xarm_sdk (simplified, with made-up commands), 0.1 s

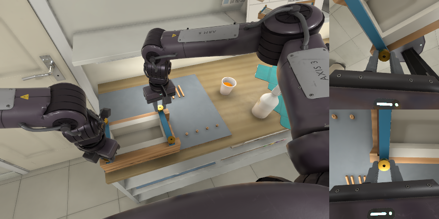R 516 -113 120, 0 0 -100, -12 99 0, 25. L 361 113 120, 0 1 -100, -55 -84 0, 25. Base. Head -16 54. Camera 127 -20 654, 56 -16 -81, -28 -96 0
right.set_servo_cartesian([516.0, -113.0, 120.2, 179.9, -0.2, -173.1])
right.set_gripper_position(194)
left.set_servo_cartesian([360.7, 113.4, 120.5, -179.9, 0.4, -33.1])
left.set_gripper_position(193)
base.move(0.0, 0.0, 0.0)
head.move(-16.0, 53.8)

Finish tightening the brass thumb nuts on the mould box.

right.set_servo_cartesian([516.1, -113.5, 120.5, 179.9, -0.3, -173.2])
right.set_gripper_position(302)
left.set_servo_cartesian([360.9, 113.8, 119.9, -179.9, 0.4, -32.3])
left.set_gripper_position(301)
base.move(0.1, 0.0, 0.0)
